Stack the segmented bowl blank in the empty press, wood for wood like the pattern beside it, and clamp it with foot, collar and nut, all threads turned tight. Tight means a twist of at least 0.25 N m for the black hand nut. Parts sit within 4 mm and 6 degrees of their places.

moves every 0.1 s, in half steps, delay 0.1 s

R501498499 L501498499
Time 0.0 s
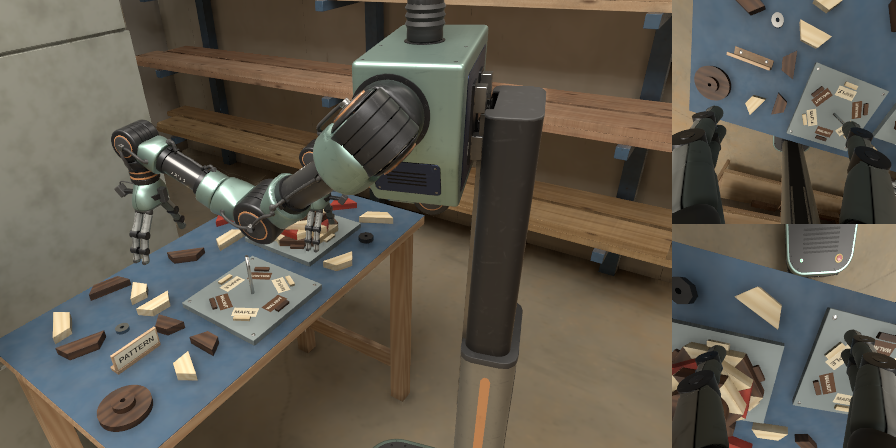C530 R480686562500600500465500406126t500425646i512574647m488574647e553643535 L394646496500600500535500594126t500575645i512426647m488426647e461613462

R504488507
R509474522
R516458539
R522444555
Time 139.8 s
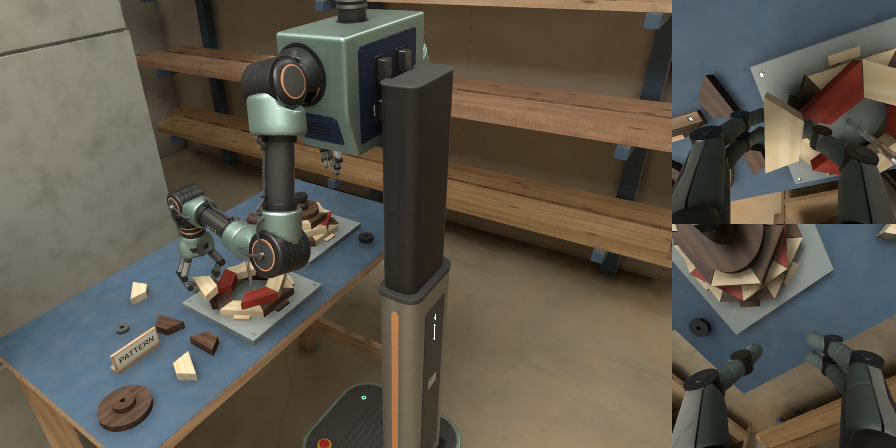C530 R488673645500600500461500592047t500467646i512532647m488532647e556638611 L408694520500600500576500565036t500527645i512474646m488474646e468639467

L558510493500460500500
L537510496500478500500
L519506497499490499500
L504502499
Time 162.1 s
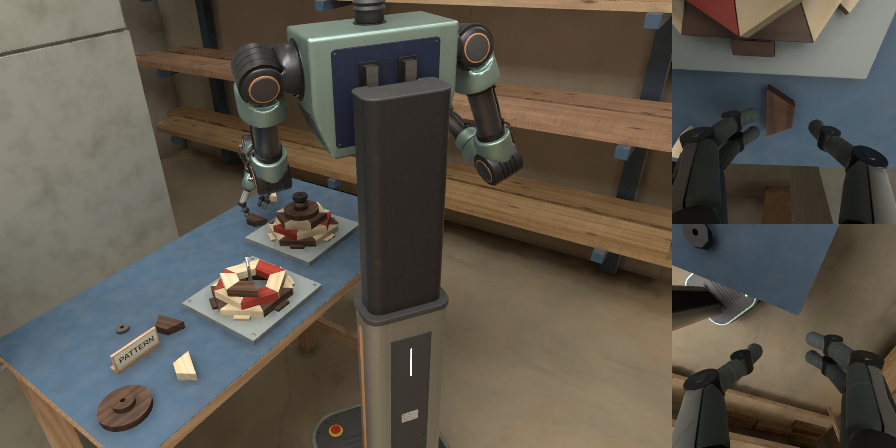C530 R561673626499600500521500598047t500467646i512532647m488532647e598638559 L420702635486598511438499422054t500536646i512465647m488465647e450634553

hold
L500498497
hold
hold
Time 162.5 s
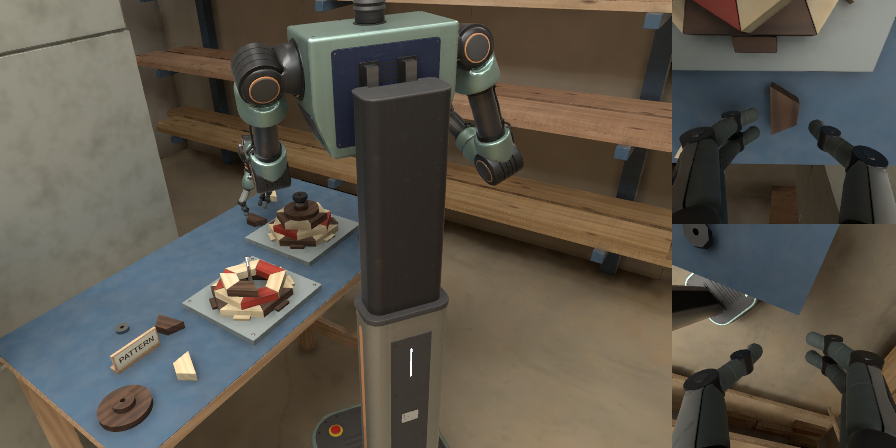C530 R562673626499600500521500598047t500467646i512532647m488532647e598638559 L420702635487599511436500423054t500536646i512465647m488465647e450634553

hold
hold
hold
L499498499
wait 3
L497512497
L499526496
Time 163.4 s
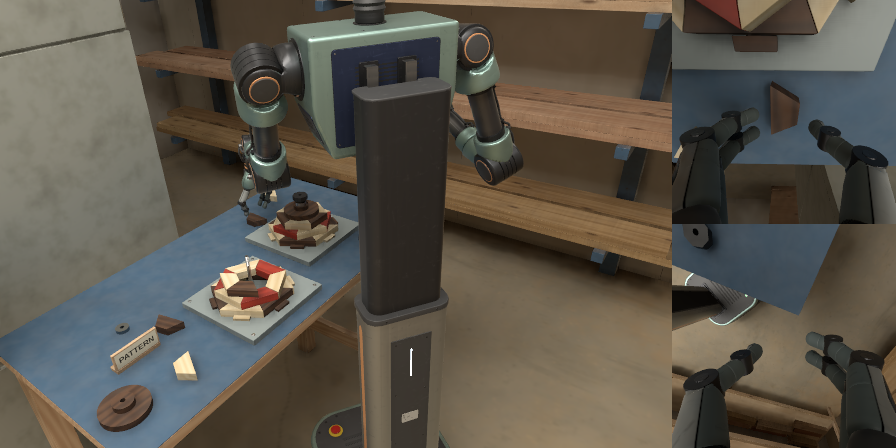C530 R561673626499600500521500598047t500467646i512532647m488532647e597638559 L420702635487599511436500423054t500536646i512465647m488465647e450634553

L499540496
L500546497t500496500i500504500m500505500
L500536497t500492500i500507500m500507500
L500520497t500496499i500503499m500503499
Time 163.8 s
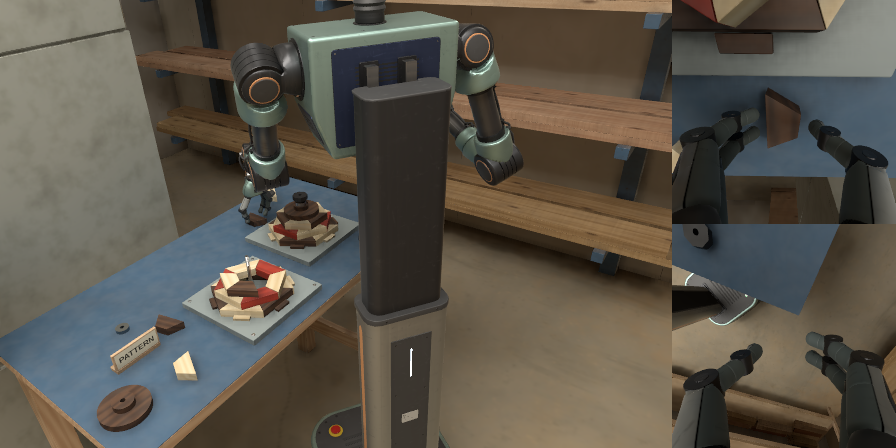C530 R561673626499600500521500598047t500467646i512532647m488532647e597638559 L420711635487599511436500423051t500535646i512466647m488467647e449633555

L500508497t500497500i500503500m500503500
Lt500495500i500505500m500505500
Lt500496500i500504500
Lt500496500i500505500m500505500
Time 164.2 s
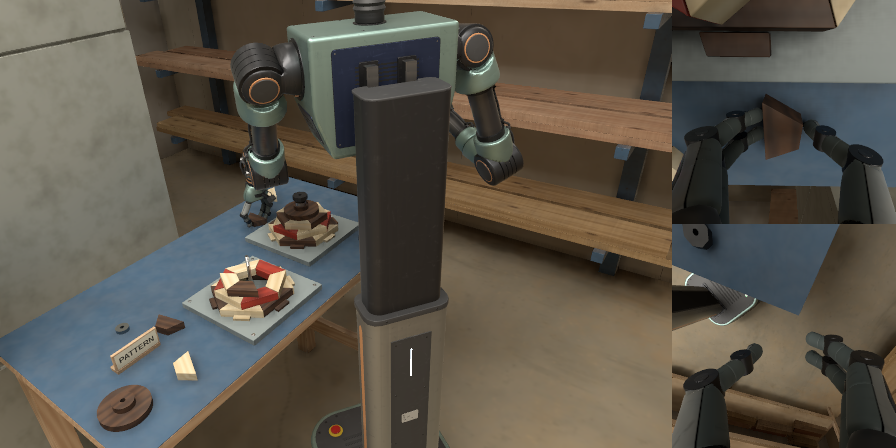C530 R561673626499600500521500598047t500467646i512532647m488532647e597638559 L420713635487599511436500423040t500529645i512472646m488472647e448633555

Li500501500m500502500
Lt500495499i500503500m500503499
L499496499t500491498i500505499m500506498
L500482497499500501500
L499466490499496501500t500491497i500507498m500508498
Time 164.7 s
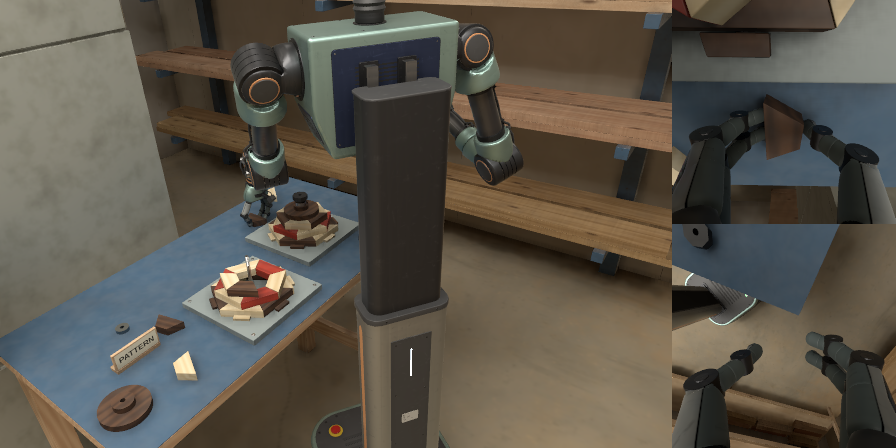C530 R561673626499600500521500598047t500467646i512532647m488532647e597638559 L420713635487599511436500423036t500527645i512473647m488474647e449633555

L499454463500484500500
L498448432501472501500
L498452402501458501500t500491498
L500462382500444500500
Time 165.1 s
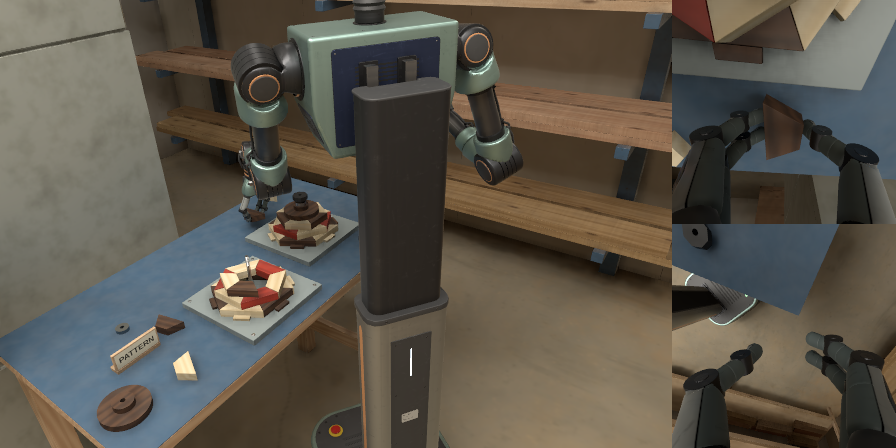C530 R561673626499600500521500598047t500467646i512532647m488532647e598638559 L420702625484598509449500414036t500526645i512474646m488474647e453639541

L500472371499434499500
L499478370500428500500
L500482374500424500500
L500486371499422499500
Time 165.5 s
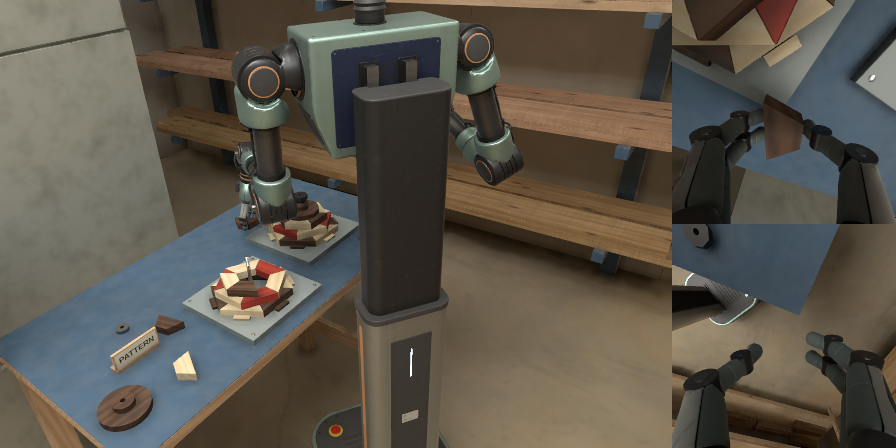C530 R562673626499600500521500598047t500467646i512532647m488532647e597638559 L420697598482598501497501400036t500526645i512474646m488474647e455643518

L502486370499424499500
L502486370499424501500
L500486374499430501500
L500486374500436500500
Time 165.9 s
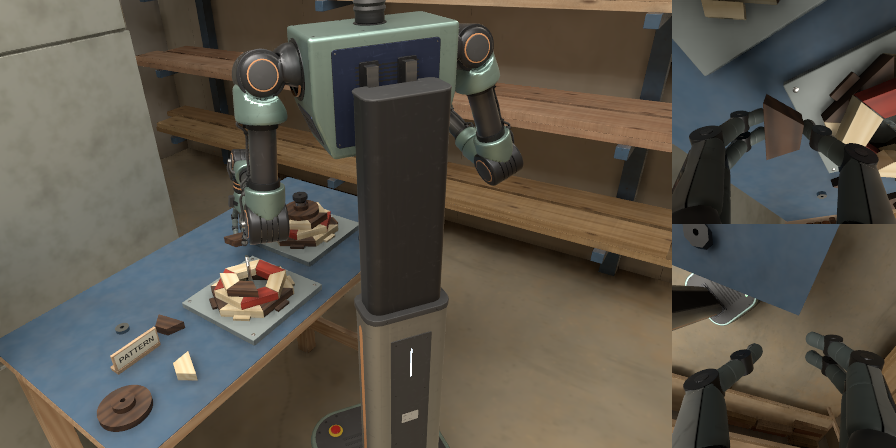C530 R561673626499600500521500598047t500467646i512532647m488532647e597638559 L420694569484598491552501415036t500526645i512474646m488474647e448640494

L501486390499450499500
L499488409499464499500
L501490438500478500500
L502494463500488500500
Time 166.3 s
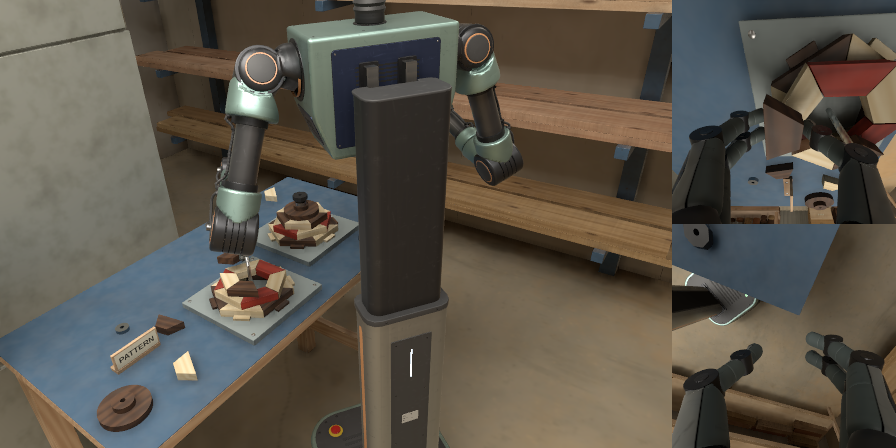C530 R561672626499600500521500598047t500467646i512532647m488532647e597638559 L420691547488598487577501436036t500526645i512474646m488474647e435629475

L502496482
L500498494
hold
hold
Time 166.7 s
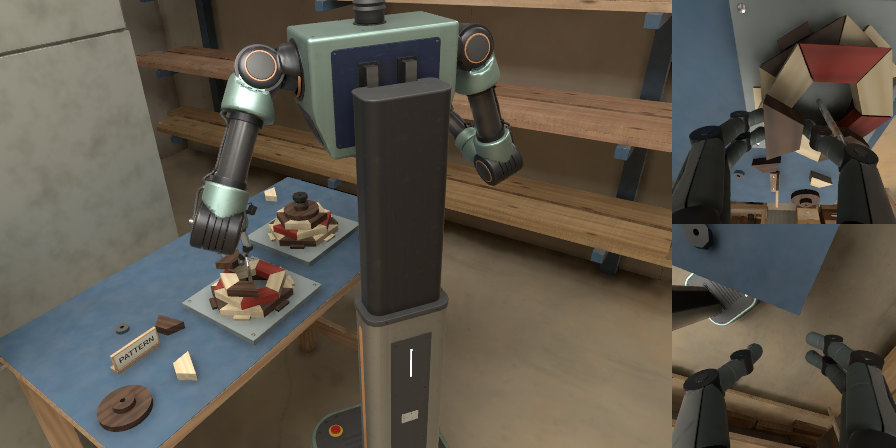C530 R561673626499600500521500598047t500467646i512532647m488532647e597638559 L420690543489598486579501439036t500526645i512474646m488474647e433627472

hold
L503510497
L504520496500498497500
L509522495
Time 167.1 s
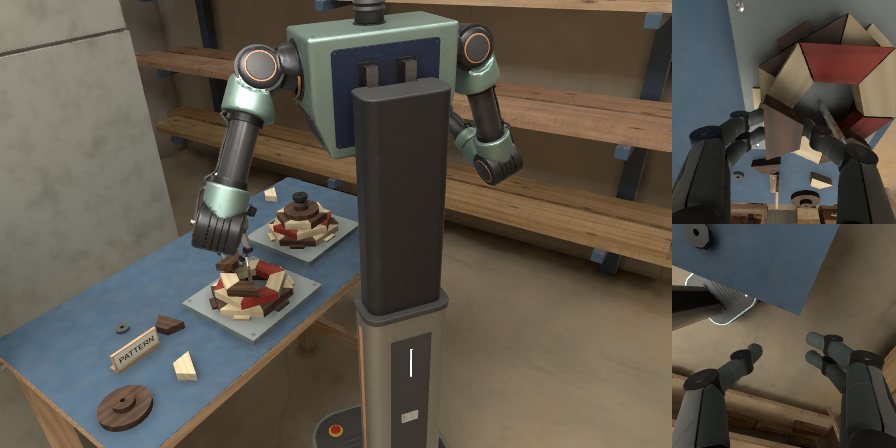C530 R561673626500600500521500598047t500467646i512532647m488532647e597638559 L420693543490598486580500440036t500526645i512474646m488474647e434627473

L509520495
L507518493
L505512493
L504508496
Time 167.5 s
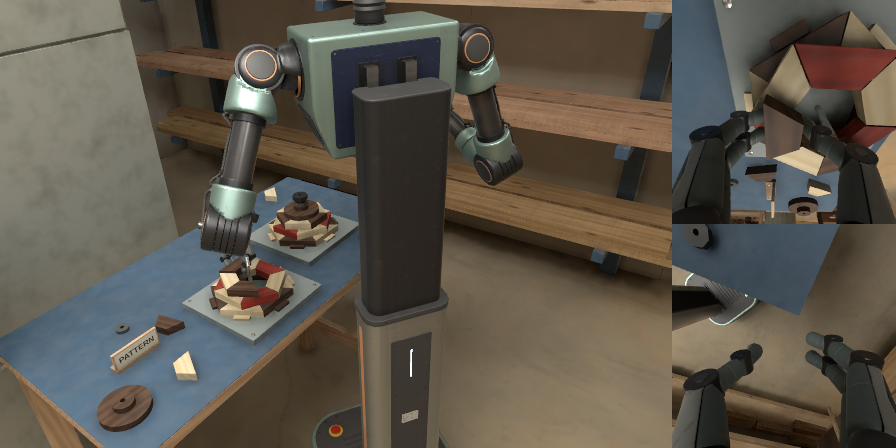C530 R561673626499600500521500598047t500467646i512532647m488532647e597638559 L422697542490599486580499440036t500526645i512474646m488474647e438628472

L503506497
hold
hold
L500500497501500501500t500493498i500505499m500505499
Lt500498500i500502500m500502500
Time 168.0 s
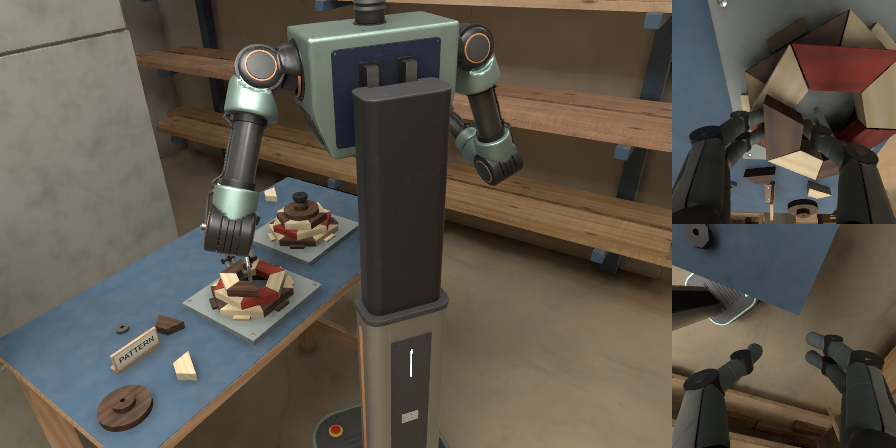C530 R561673626499600500521500598047t500467646i512532647m488532647e597638559 L422698542490599486580500440035t500527645i512474646m488474646e439629472

L501498499t500501500i500499500m500499500
L501496499t500502500i500498500m500498500
L500482500t500503500i500497500m500497500
L499462499t500504500i500496500m500496500
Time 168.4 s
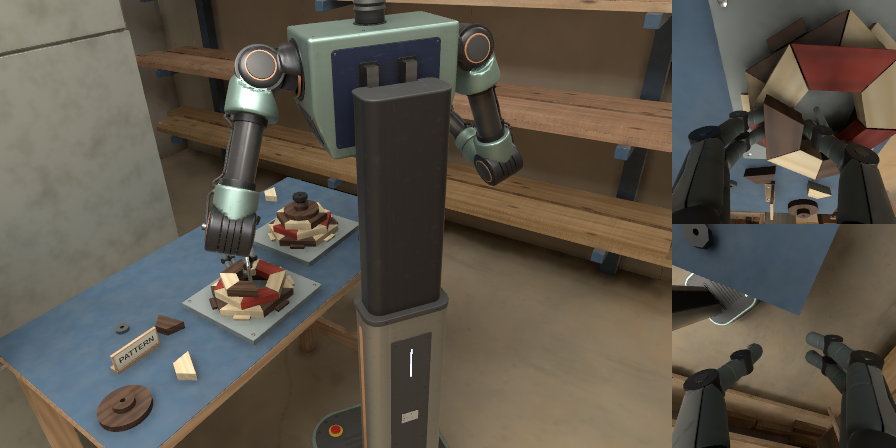C530 R561673626499600500521500598047t500467646i512532647m488532647e597638559 L422697542490599486580500440039t500529646i512472646m488472647e438628472

L500438497t500504500i500497500
L501426499
L501438499i500499500
L500460497i500499500m500499500
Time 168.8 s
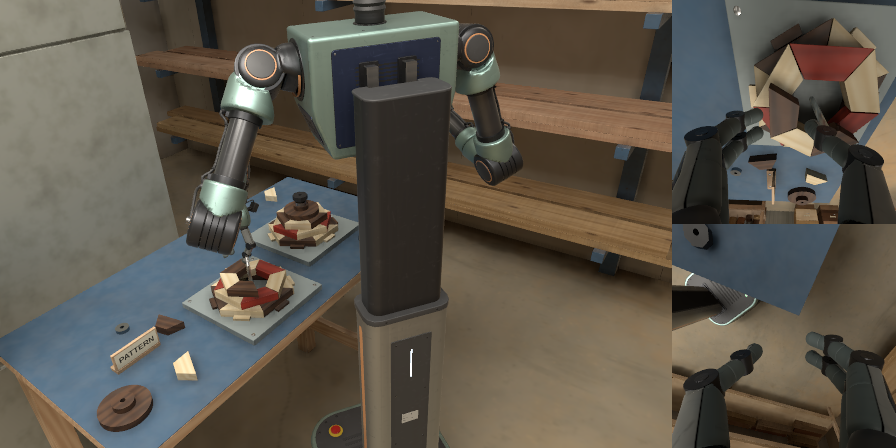C530 R561673626499600500521500598047t500467646i512532647m488532647e597638559 L422684542489599487580501440046t500532646i512469646m488469647e428623470

L501480499
hold
hold
hold
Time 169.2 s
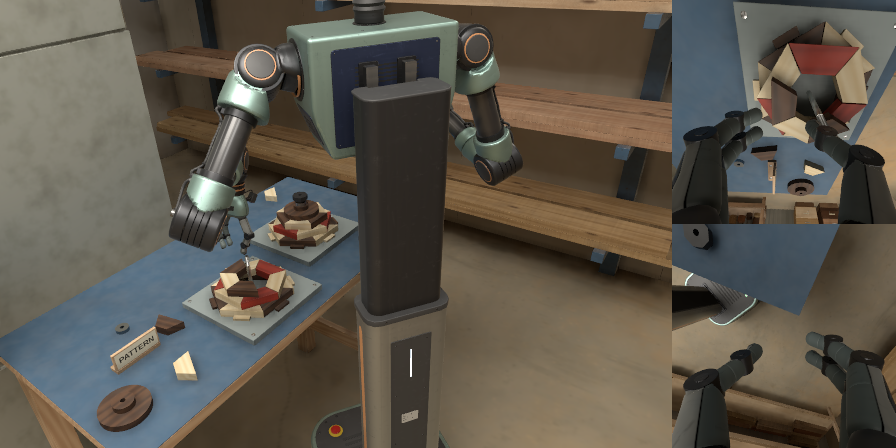C530 R561673626500600500521500598047t500467646i512532647m488532647e597638559 L422680542490599486580500440047t500533646i512468646m488468647e425622470

B501500499
B504498491
B510493476
B516488459
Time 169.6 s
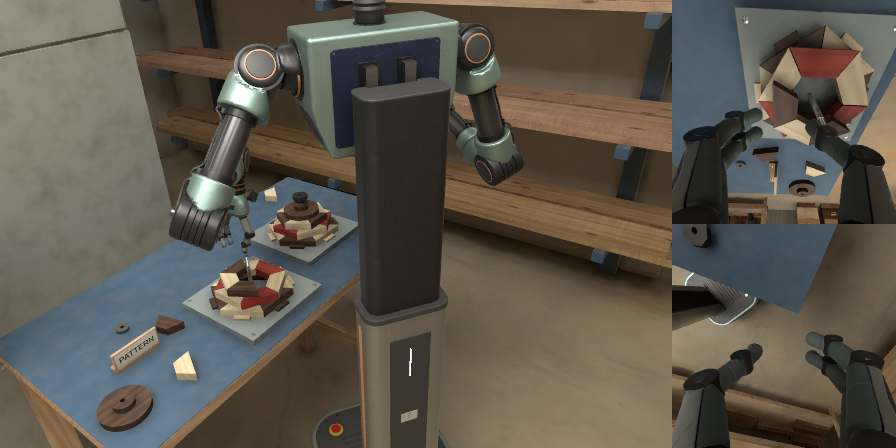C530 R565672626500600501525499597047t500467646i512532647m488532647e599638559 L423680546489599487578500437047t500533646i512468646m488468647e424622476

B522485446
L505498509 B525482439
B527481435
B526482436
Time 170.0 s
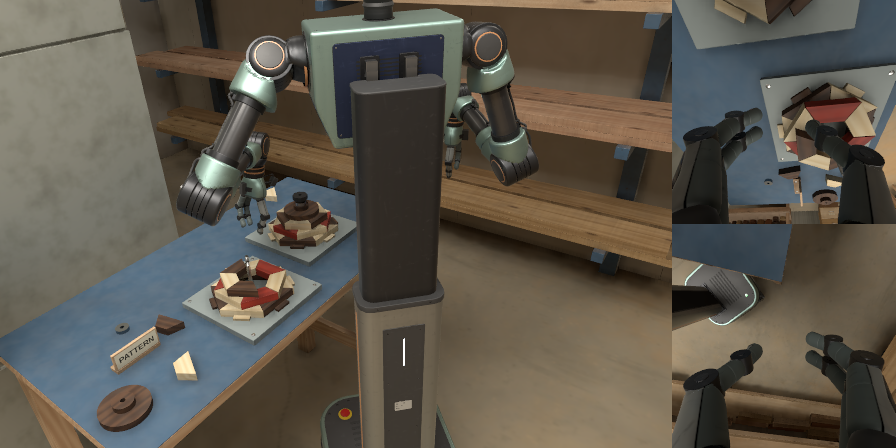C530 R589673629500600500542500591047t500467646i512532647m488532647e610638556 L435680577487599489565500424047t500533646i512468646m488468647e422622506

B522485444
B517487455
B511492471
B505496486
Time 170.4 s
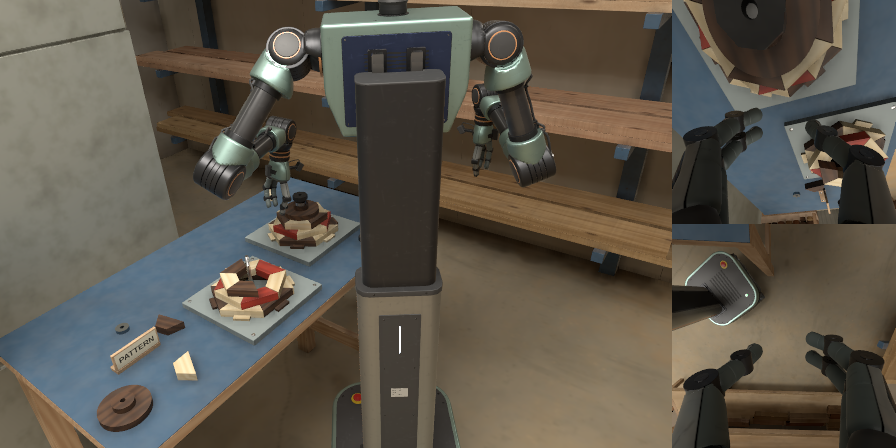C530 R608673627499600500554500584047t500467646i512532647m488532647e618638551 L448680597485598491554500416047t500533646i512468646m488468647e425622529

hold
hold
hold
hold
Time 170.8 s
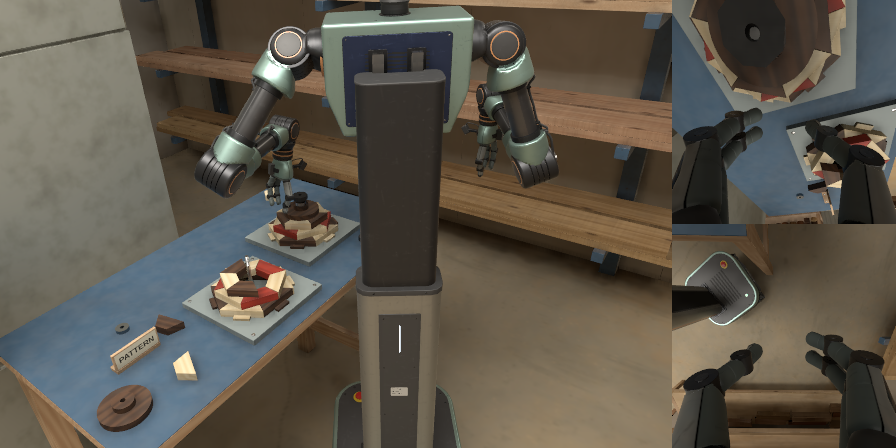C530 R607672626500600501554500584047t500467646i512532647m488532647e618638551 L447680597486599491553500415047t500533646i512468646m488468647e425622529

hold
hold
hold
hold
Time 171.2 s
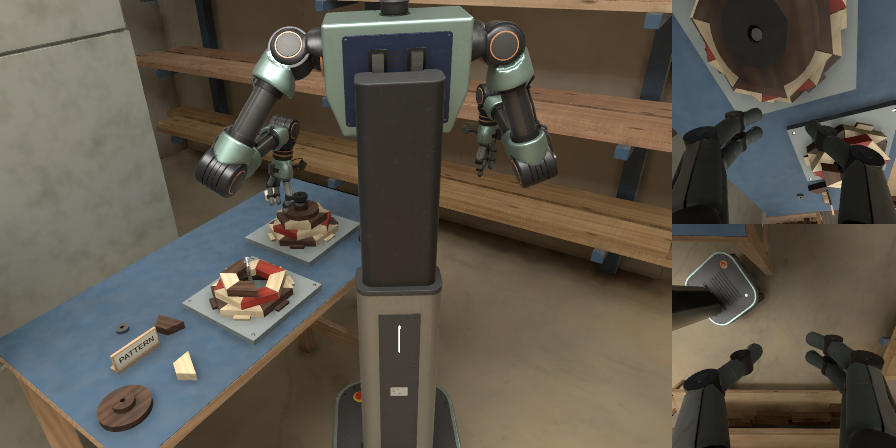C530 R608673627499600500554500584047t500467646i512532647m488532647e617638552 L448680598485599491553500416047t500533646i512468646m488468647e425622529

hold
L495502512500506500500t500504500i500496500m500496500
L492506534500514500500
L487514563500528500500
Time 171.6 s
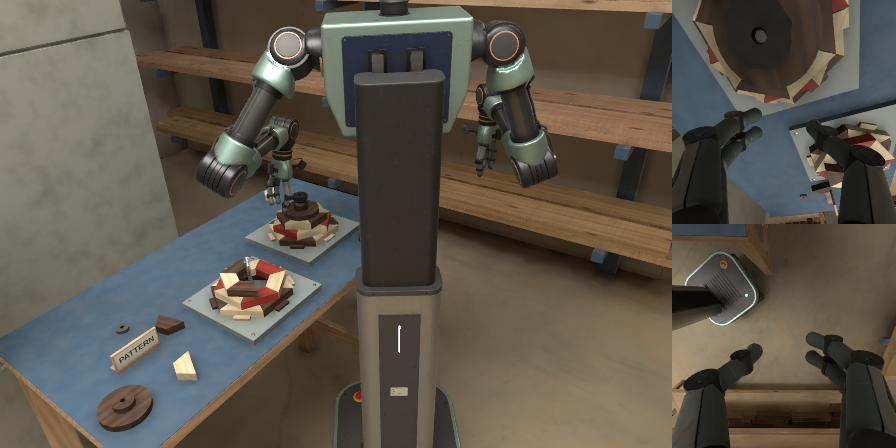C530 R608672627500600500554500584047t500467646i512532647m488532647e617638552 L447681601485599492549500413052t500535646i512466646m488466647e426624532

L481520587500546500500
L477524601500562500500
L474524606501574501500
L474524606501580501500
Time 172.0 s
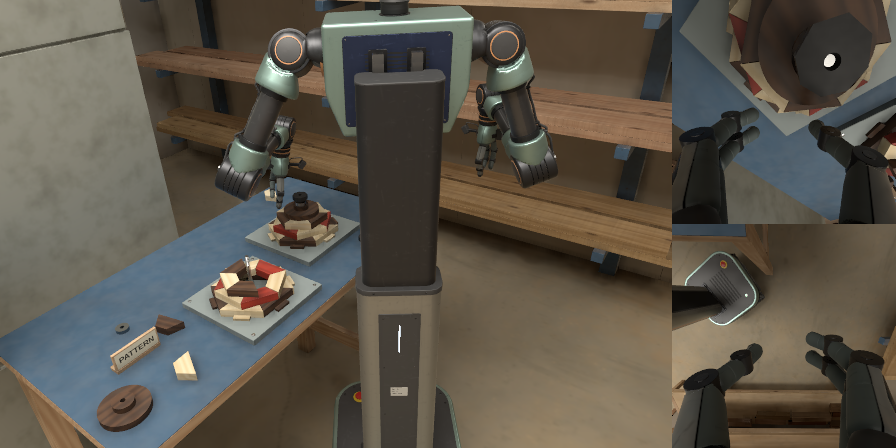C530 R608673627500600500554500584047t500467646i512532647m488532647e618638552 L441687625483599500500500400055t500536646i512465646m488465647e434633546

L474526603501584501500
L474526601503586500500
L475524598501586499500
L473524602501586501500
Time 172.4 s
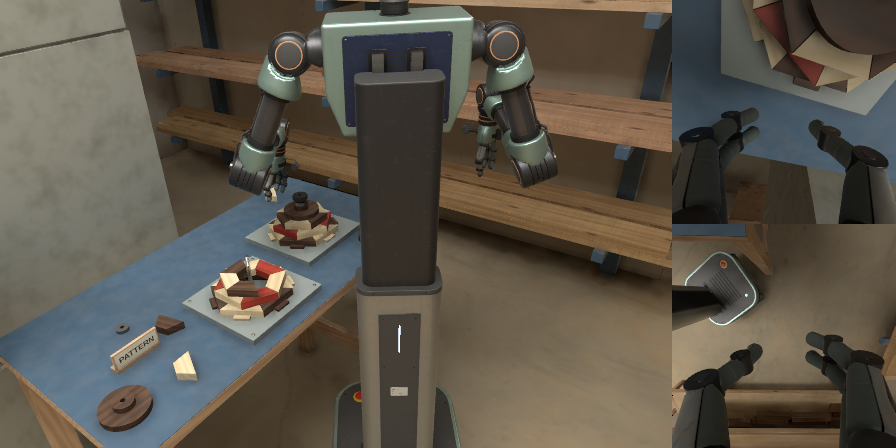C530 R608673627500600500554500584047t500467646i512532647m488532647e618638552 L436692646486599509446500416055t500536646i512465646m488465647e437636562

L474524601501582501500
L474524603503576500500
L474524601503568500500
L477522588501556501500
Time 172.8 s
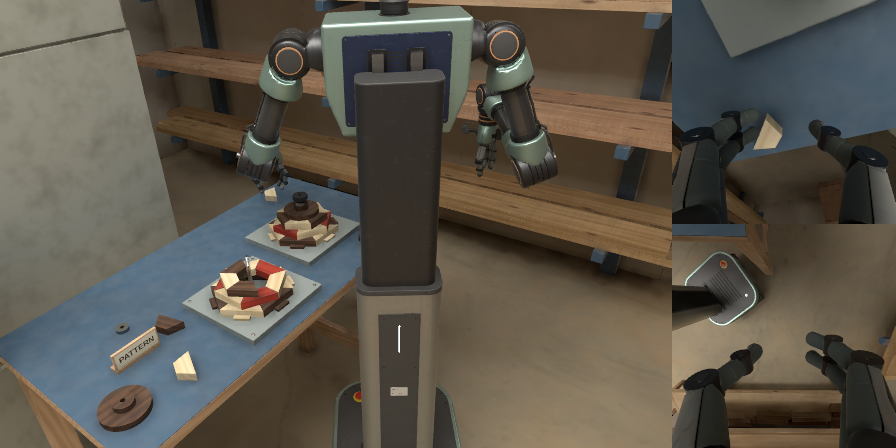C530 R608673627500600500554500584047t500467646i512532647m488532647e618638551 L431698669493599516409500458055t500536646i512465646m488465647e439634581

L482516570501540501500
L487510546501524501500
L491506526501512501500
L497502511500506500500
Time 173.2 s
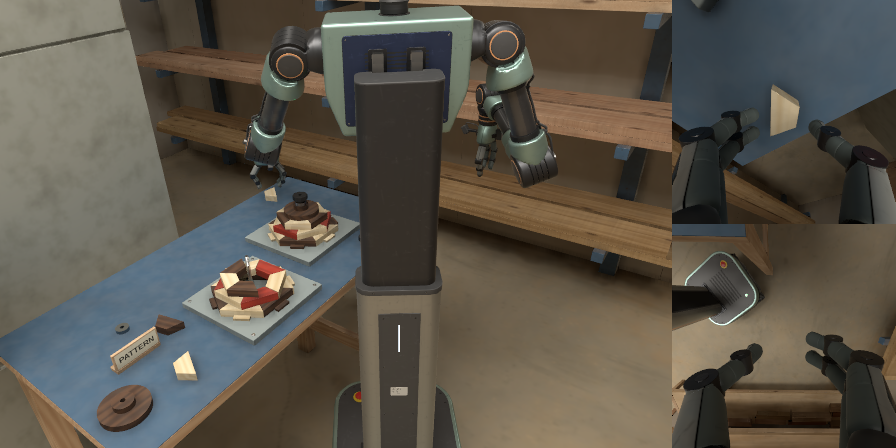C530 R608673627500600500554500584047t500467646i512532647m488532647e618638551 L428702681496599517402500478055t500536646i512465646m488465647e442631593

hold
hold
hold
hold
L502512496
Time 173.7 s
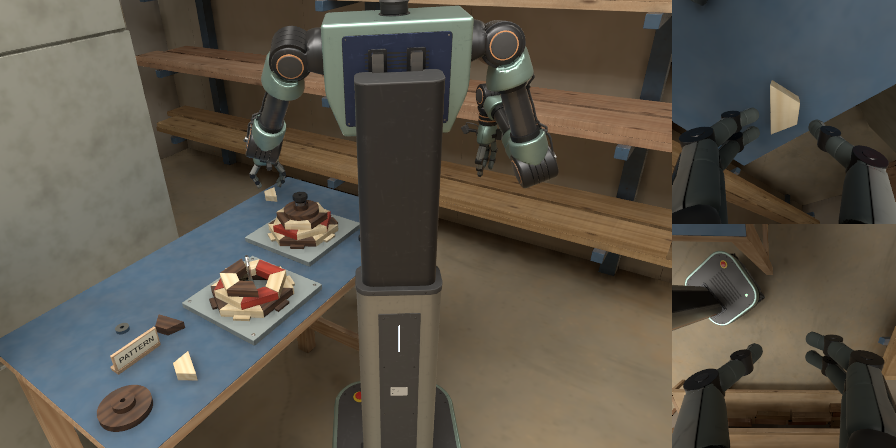C530 R608673627500600500554500584047t500467646i512532647m488532647e618638551 L428702682497599517402500479055t500536646i512465646m488465647e442630594

L500526494
L500538494501500501500
L499544496t500496500i500504500m500504500
L499534496t500492500i500507500m500507500
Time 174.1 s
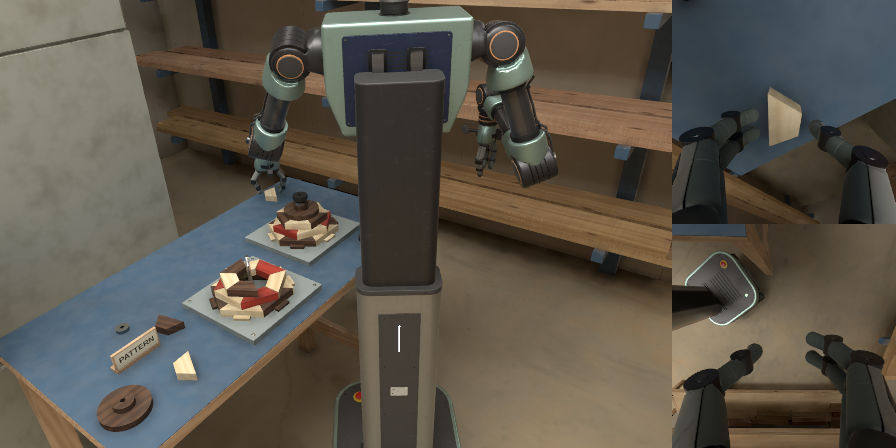C530 R608673627500600500554500584047t500467646i512532647m488532647e618638551 L428710681496598517402500479054t500536646i512465646m488465647e444630596

L500520497t500496500i500503500m500503500
Lt500497500i500502500m500503500
L501500499t500495500i500505500m500505500
hold
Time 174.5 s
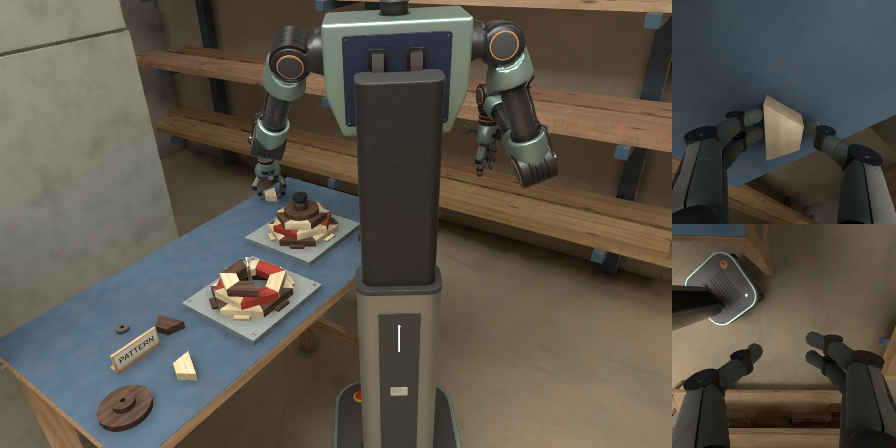C530 R608673627500600500554500584047t500467646i512532647m488532647e618638551 L428713681496598517402500479043t500530646i512470646m488470647e445630597

Lm500505500
Li500501500m500501500
Lt500495498i500502499m500503499
L500496497t500492497i500505498m500505498
L500488497t500491497m500506498
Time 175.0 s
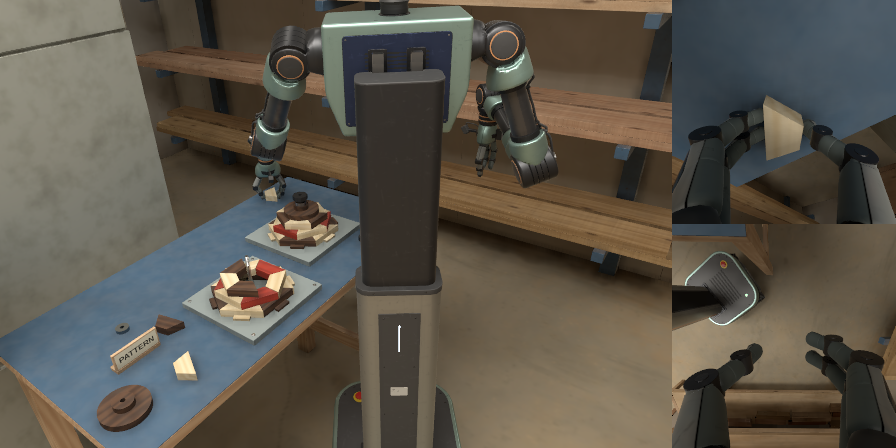C530 R608673627500600500554500584047t500467646i512532647m488532647e618638551 L428713681496598517402500479036t500526645i512473646m488473647e445630597

L500476497501500499500i500507499m500507498
L500464497
L500456497
L499462499
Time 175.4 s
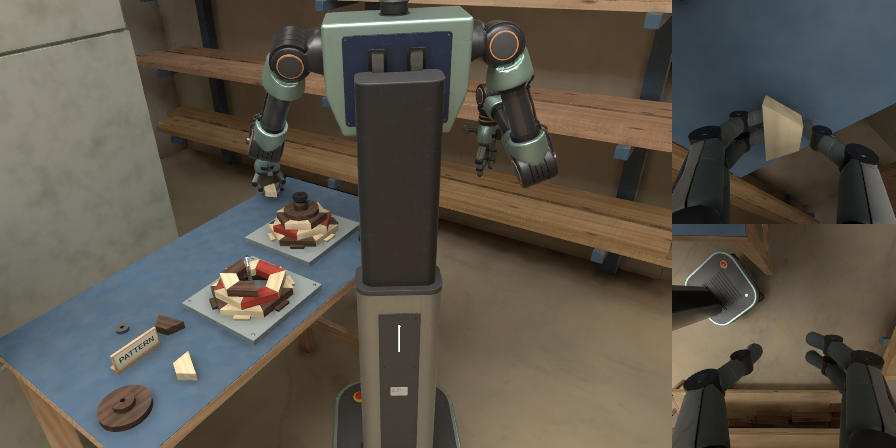C530 R608673627500600500554500584047t500467646i512532647m488532647e618638551 L428706681497598518402500479036t500526645i512473646m488473646e443631594

L499476499
L500486500
hold
hold
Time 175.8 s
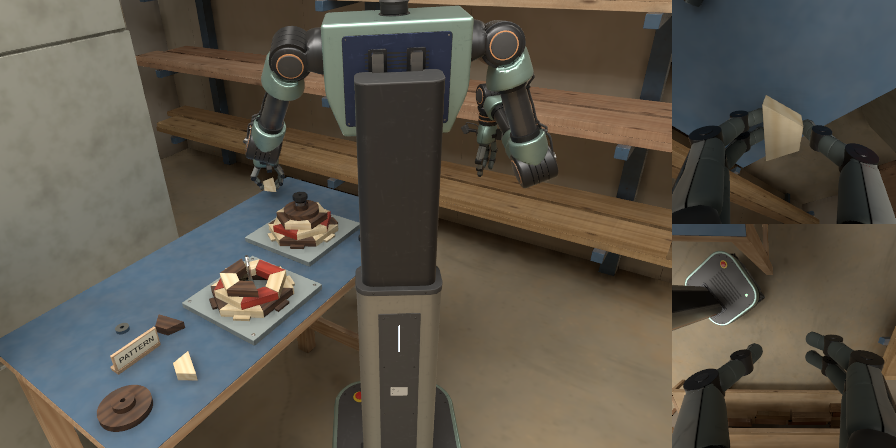C530 R608673627500600500554500584047t500467646i512532647m488532647e618638551 L428703681496598518402500479036t500526645i512473646m488473646e442631593

B498500500
B493502502
B485504504
L499496493 B477505505
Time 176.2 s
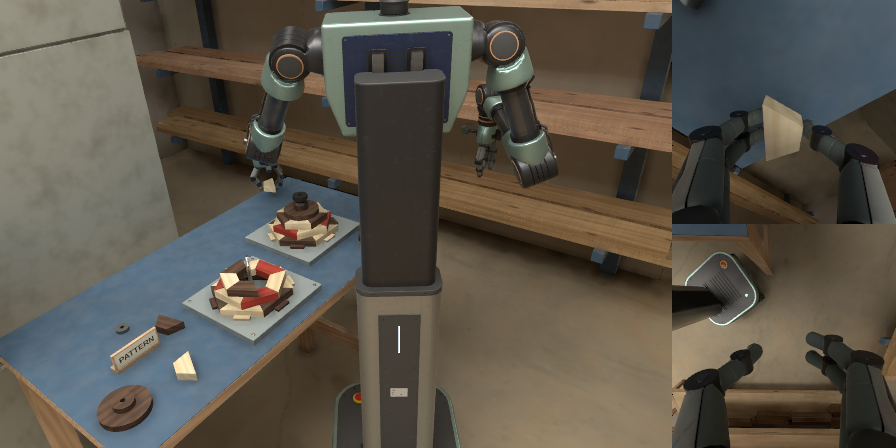C530 R607673625499600500554500584047t500467646i512532647m488532647e617638549 L426703678496598517402500479036t500526645i512473646m488473646e441631590

B470507506
B462509508
B456510510
B451511511
